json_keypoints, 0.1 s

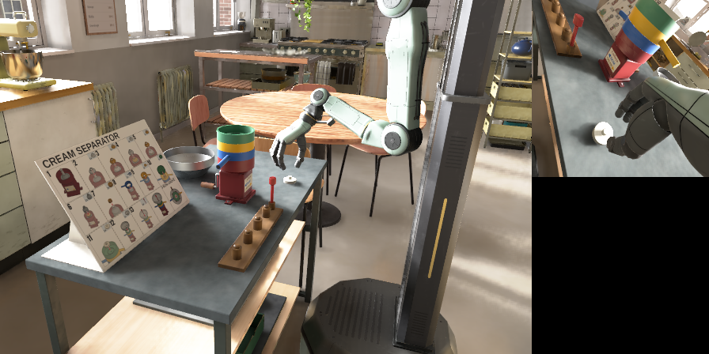R 399 -51 69, 0 0 -100, 78 62 0, 40, tips 19 26 149, 27 84 150, 5 86 150, -16 87 145. Base. Camera 64 1337 599, 27 -88 -38, -95 -30 3
{"arm": {"points": [398.6, -51.6, 189.1, 375.4, -70.2, 68.9, 422.7, -32.5, 69.2], "thumb": [19.5, 25.6, 148.8], "index": [26.8, 84.4, 149.8], "middle": [5.3, 85.8, 149.6], "ring": [-16.1, 87.3, 145.1]}, "base": [0.0, 0.0, 0.000]}

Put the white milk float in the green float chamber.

{"arm": {"points": [398.2, -51.6, 180.2, 377.9, -67.8, 60.1, 419.2, -34.9, 60.3], "thumb": [19.4, 30.0, 148.7], "index": [26.9, 80.4, 149.8], "middle": [5.3, 81.7, 149.5], "ring": [-16.1, 80.7, 145.1]}, "base": [0.1, 0.0, 0.000]}
